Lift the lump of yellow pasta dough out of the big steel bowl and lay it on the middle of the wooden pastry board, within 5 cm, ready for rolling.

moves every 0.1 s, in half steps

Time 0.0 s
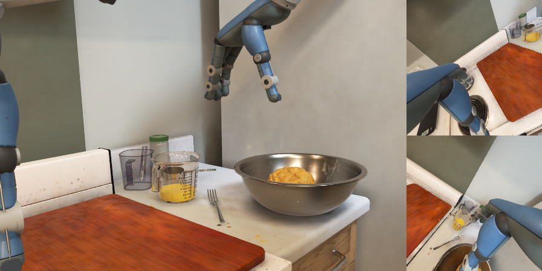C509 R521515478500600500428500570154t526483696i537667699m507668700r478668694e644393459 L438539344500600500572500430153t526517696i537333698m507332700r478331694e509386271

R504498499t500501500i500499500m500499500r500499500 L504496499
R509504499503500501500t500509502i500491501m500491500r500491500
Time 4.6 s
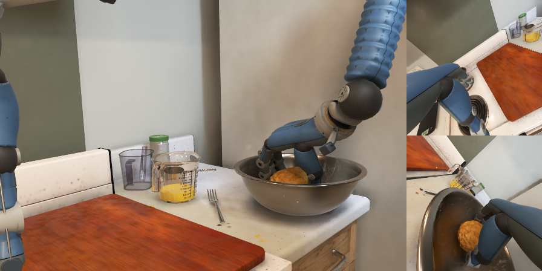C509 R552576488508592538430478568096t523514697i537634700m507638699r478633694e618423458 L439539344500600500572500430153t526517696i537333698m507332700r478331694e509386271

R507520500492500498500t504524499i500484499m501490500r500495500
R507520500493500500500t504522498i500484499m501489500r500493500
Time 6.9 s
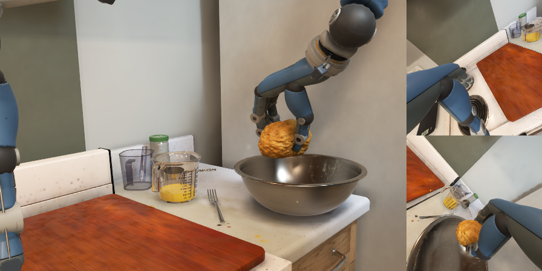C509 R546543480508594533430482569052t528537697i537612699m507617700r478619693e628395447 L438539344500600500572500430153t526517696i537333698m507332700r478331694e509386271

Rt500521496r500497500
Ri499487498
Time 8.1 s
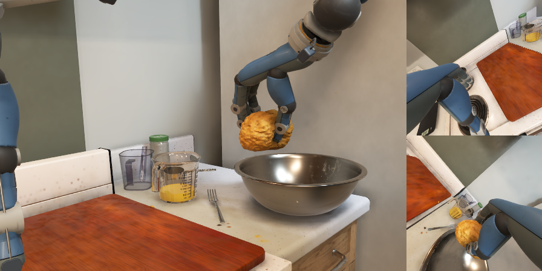C509 R531536471506594533423483561044t529540697i537607699m507612699r478615693e626392442 L439539344500600500572500430153t526517696i537333698m507332700r478331694e509386271

R395480431497478502500
R392488431497476502500m500493498
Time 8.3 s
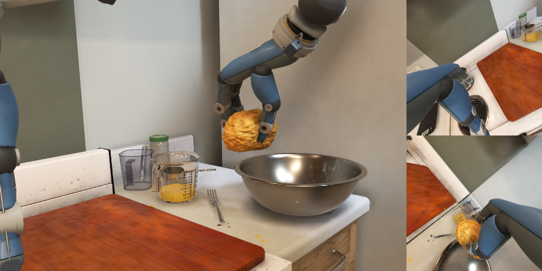C509 R521535465504595532419484556042t529541697i537607700m507612699r478615693e622393439 L438539344500600500572500430153t526517696i537333698m507332700r478331694e509386271

R392494431498476504500t500520495i500487497m500492498r500497500
R392496431498476504500t500520495e447552478
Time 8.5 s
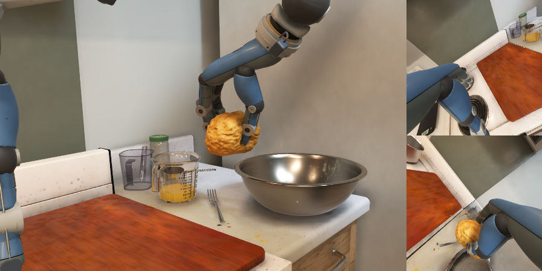C509 R510535459502595531415485550041t529542697i537606699m507611699r478614694e617396435 L438539344500600500572500430153t526517696i537333698m507332700r478331694e509386271

R395500431496478505500m500492498
R395508431496478505500t500520495i500488497r500497499
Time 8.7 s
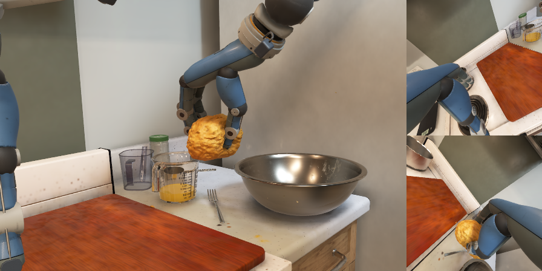C509 R500536452500595530412486545040t529542697i537605699m507610699r478614694e613400433 L439539344500600500572500430153t526517696i537333698m507332700r478331694e509386271

R394514434497478507500
R395522431497476507500t500520495i499488497m500493498e443590495
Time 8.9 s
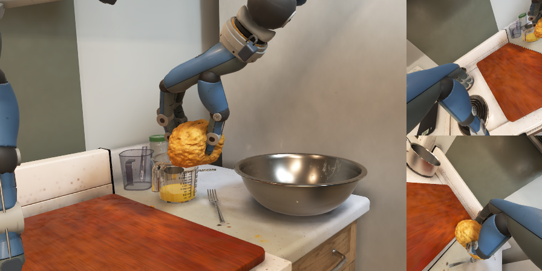C509 R490538447498596529409486539039t529543697i537605699m507610699r478613693e608404431 L438539344500600500572500430153t526517696i537333698m507332700r478331694e509386271

R396530433497476507500e447606507
R398534436497476507500e450624519
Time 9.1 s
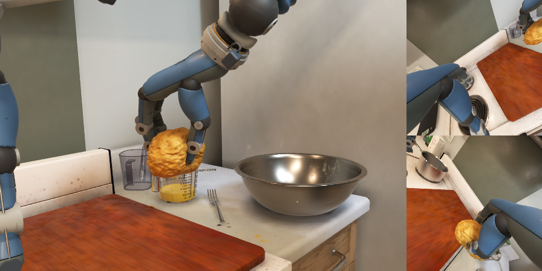C509 R480542440496596528406487533038t529543697i536605699m507609699r478613693e604412431 L438539344500600500572500430153t526517696i537333698m507332700r478331694e509385271

R401538439497476507500t500520495i500488497m501493498e451630509
R401538437496476508500e451638502
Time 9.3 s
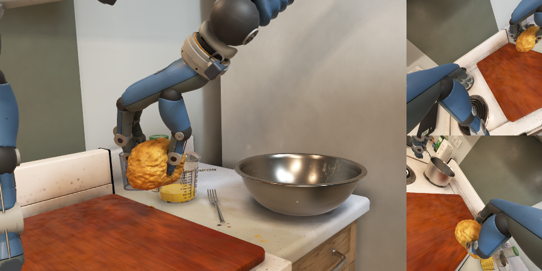C509 R471546435494596527404487526037t529544697i537604699m507609699r478613693e600422432 L438539344500600500572500430153t526517696i537333698m507332700r478331694e509385271

R401540437496478508500e452644487
R402540438497478509500i500488497m500493498e451644468
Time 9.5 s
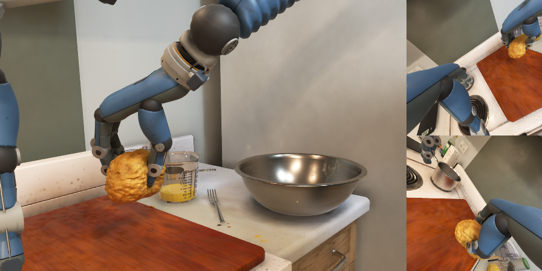C509 R461550429493597525403488520037t529544697i537604699m507609699r478613693e596433431 L438539344500600500572500430153t526517696i537333698m507332700r478331694e509385271

R410548443e455656451
R423556451498492508500
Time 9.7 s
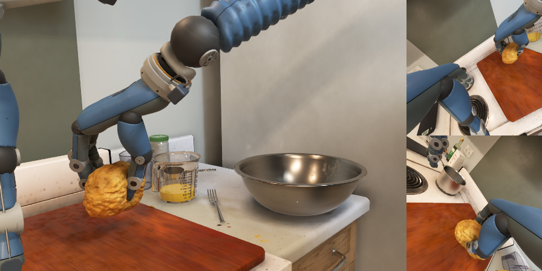C509 R453555424491597524402487515036t529544697i537603699m507608699r478613693e592445427 L438539344500600500572500430153t526517696i537333698m507332700r478331694e509385271

R450560466
R473556482t499518496
